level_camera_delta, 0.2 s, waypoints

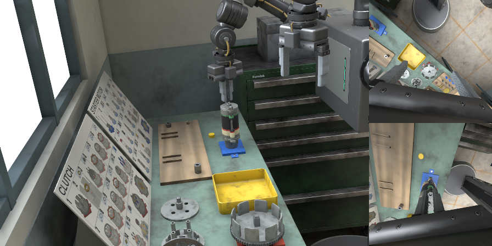R 95 510 1412, 0 100 0, 89 0 46, 12. L 254 330 1013, 0 100 0, 53 0 -85, 110. Base. Camera 1490, -4 39 92, 99 10 0

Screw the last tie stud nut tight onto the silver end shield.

R501502500500564500488 L500500500 B500500500
